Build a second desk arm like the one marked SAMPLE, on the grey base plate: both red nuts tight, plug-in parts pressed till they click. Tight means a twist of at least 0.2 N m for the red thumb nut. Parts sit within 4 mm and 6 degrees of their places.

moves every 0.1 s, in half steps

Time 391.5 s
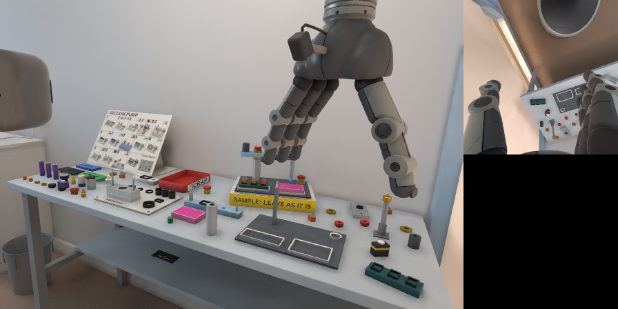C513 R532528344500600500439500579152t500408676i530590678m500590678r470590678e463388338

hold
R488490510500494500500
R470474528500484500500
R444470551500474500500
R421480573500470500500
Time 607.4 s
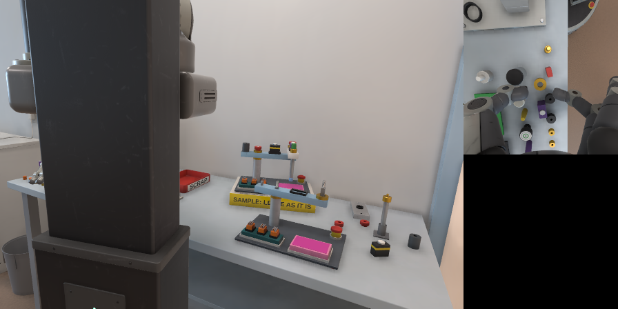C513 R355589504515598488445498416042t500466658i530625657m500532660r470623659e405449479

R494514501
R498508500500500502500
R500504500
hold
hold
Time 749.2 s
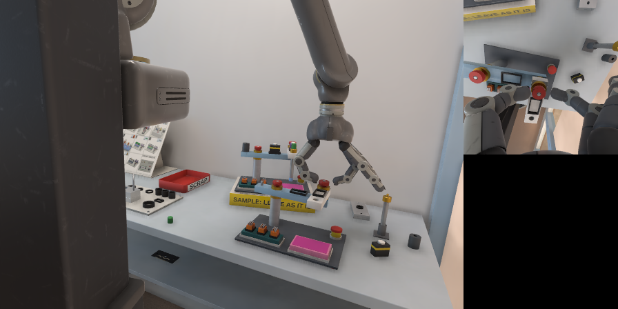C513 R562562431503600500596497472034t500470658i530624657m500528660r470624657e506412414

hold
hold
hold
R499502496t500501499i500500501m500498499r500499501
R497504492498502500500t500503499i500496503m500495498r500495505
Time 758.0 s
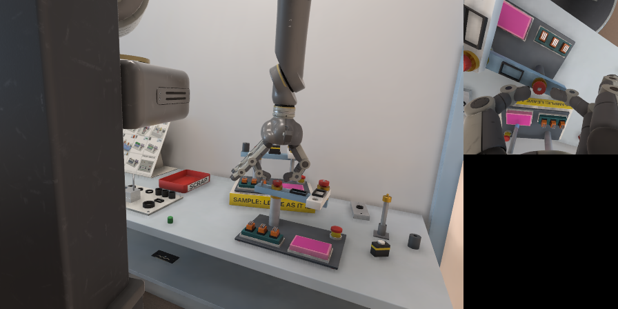C513 R532565445497600501400497506033t500470658i530619662m500527660r470619662e518412396

R500510500498502500500t500501500m500499500
R500518500
R500518502
R500514500
R498508498
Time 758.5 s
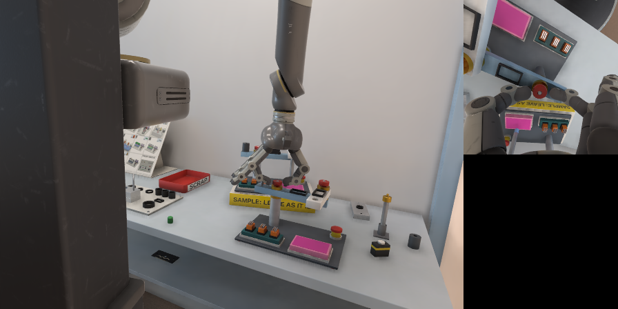C513 R532569445497600500400497507032t500471658i530619662m500526660r470619662e520414398

hold
hold
Rt500504500m500496500
R500500500m500495500
Rt500504500m500495500
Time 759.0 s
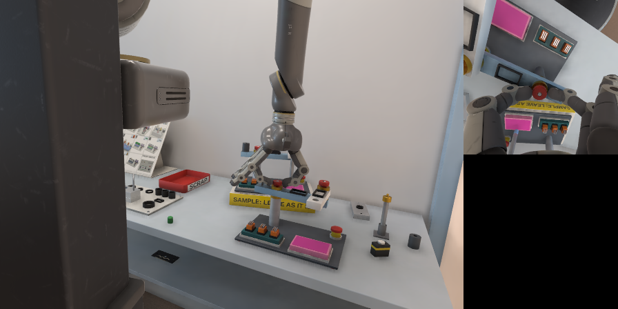C513 R532570445497600500400497507026t500473658i530619662m500523660r470619662e520415398

Rt500499500m500495500
Rm500495500
Rt500500499m500499499
Rt500506497i500504497m500493496r500504497
Rt500511495i500501500m500486492r500500499
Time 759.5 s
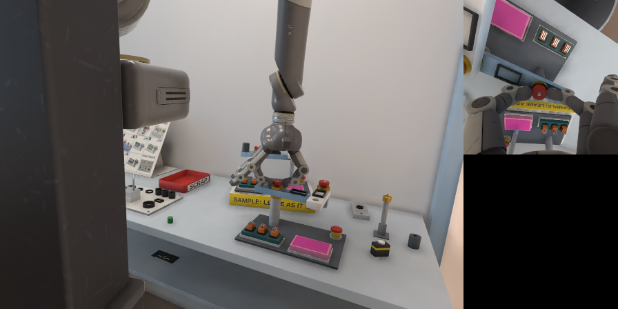C513 R532570445497600500400497507024t500473658i530620661m500520660r470620661e520415398

Rt500514493i500496503m500481489r500496503
Ri500491507r500492506
R500500500500502500500t500515493i500492506m500479488r500492506
R500500500500514500500i500495503r500492505
R500500500500528500500i500498501r500492505
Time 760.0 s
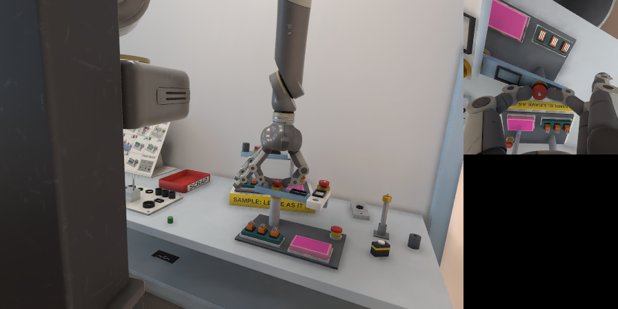C513 R532570445497600500401497512023t500473658i530608670m500520660r470611668e519414399

R500500500500534500500r500492505
R500500502500536500500i500503498r500492505
R500500502500536500500r500492505
R500500500500534500500
R500500500500536500500
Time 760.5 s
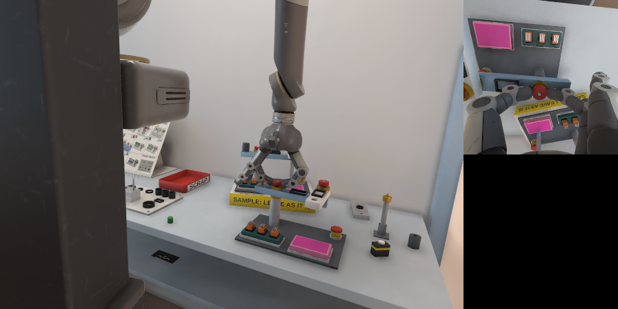C513 R532569445497600501412497547023t500474658i530605672m500520660r470599675e517413401

R500500502500534500500
R500500502500520500500
R500500500
hold
hold
R498498500500494498500t500507497i500502499m500488495
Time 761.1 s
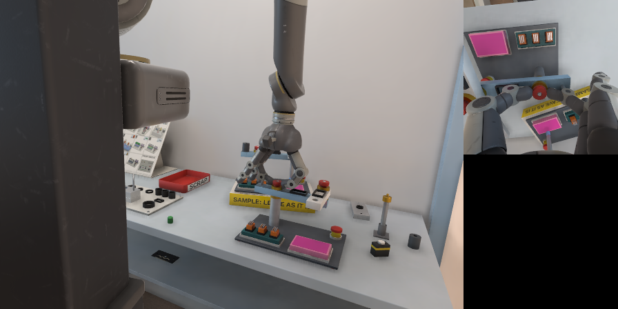C513 R532569445498600501418497558023t500474658i530605672m500520660r470599675e516413402

R498496500500484498500t500501500i500501500m500499500
R498496500500458500500t500498500m500502500
R498496500500436500500t500497500m500504500
R500498500500436500500t500496500m500505500
R500500500500448500500t500503499i500517488m500495500r500526482
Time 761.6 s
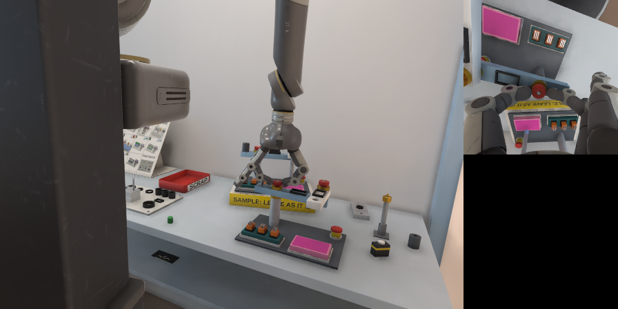C513 R531569445498600500402498519028t500471659i530605673m500523660r470599675e518413399

R500500500500474500500t500503499i500520484m500494499
R500500498r500521484
R498500500500502500500m500499499
Rt500507498i500500501m500492496r500500499
Rt500512495i500495505m500485492r500498502
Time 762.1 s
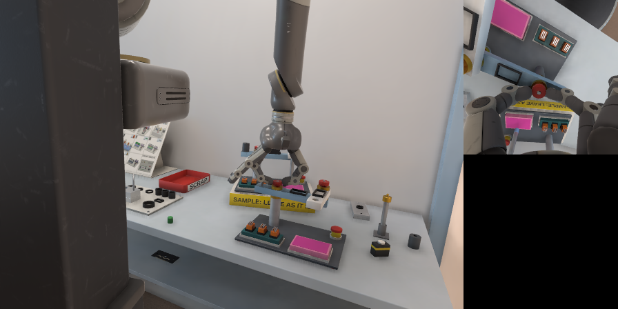C513 R531569445498600500400498508023t500473658i530624657m500519660r470620661e519414398

Rt500515493i500492506m500480489r500495504
Ri500492506r500494505
Rt500514493i500492506m500480489r500493505
R500498498500502500500i500492505r500493505
R500498498500514500500i500492505r500494504e503500495
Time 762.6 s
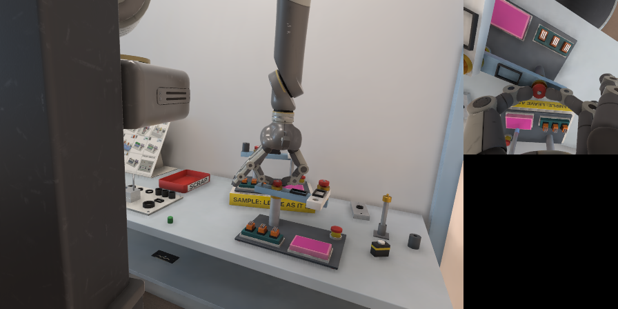C513 R532569445498600500400498508020t500474658i530614666m500517660r470612667e519414398

R498498498500528500500i500492505r500494504
R498498498500540500500i500492505
R498498500500546500500i500492505r500496502
R498498500500548500500i500492504
R500498498500550500500
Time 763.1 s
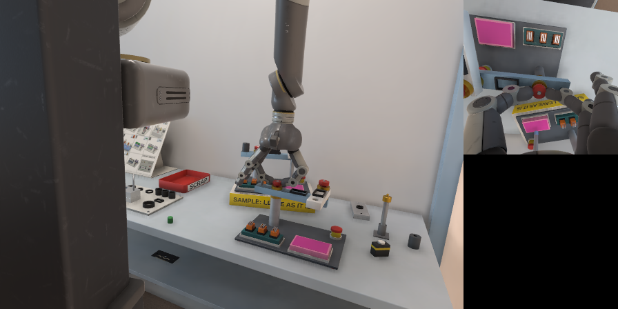C513 R532569445498600501408498540019t500475658i530601673m500517660r470604672e517413400

R498498498500550500500i500496502r500496502
R498498500500548500500i500497501r500495502
R498498500500548500500
R498498500500550498500r500496502
R498498500500550498500r500495502
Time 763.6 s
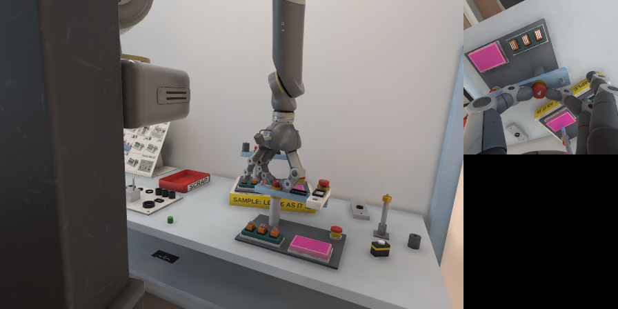C513 R532569446499600502441498580019t500475658i530595676m500517660r470599674e514412404

R498498498500548500500
R498498498502542500500
R498498500500534500500
R498498500500520500500
hold
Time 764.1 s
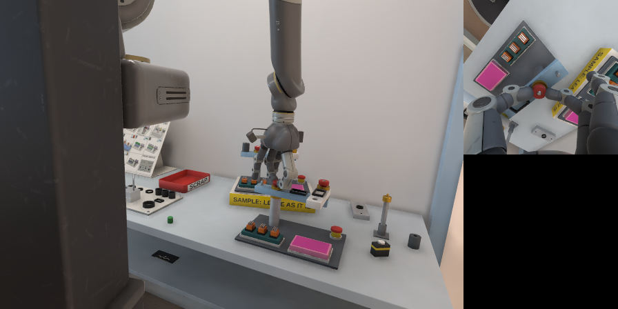C513 R532569446499600502471497596019t500475658i530595676m500517659r470594676e511411407

hold
R496496499500514498500
R496496501500532498500
R496496501500544500500
R498496500500550500500
